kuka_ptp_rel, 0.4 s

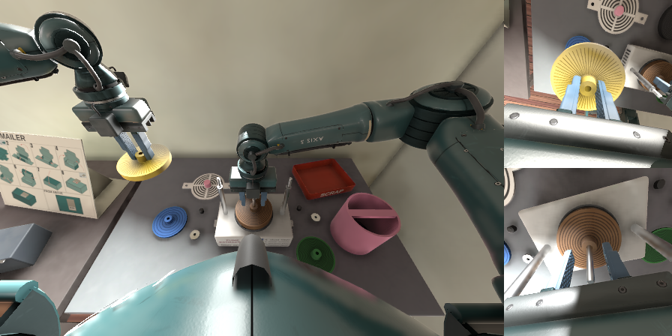R joints 95 15 -105 105 -89 76 89, 380 -4 142, 0 -1 -100, -1 -100 1, 45. L joints 119 58 -104 113 -72 94 53, 403 255 303, 0 0 -100, 0 -100 0, 24. Torso joints 428. Base. Head 0 46. Camera 110 0 557, 70 0 -72, 0 -100 0

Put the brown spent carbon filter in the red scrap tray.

R: PTP_REL {A1 -1.99, A2 -0.50, A3 -1.54, A4 -0.83, A5 -2.22, A6 -1.57, A7 0.18}
L: GRIP(0.4)
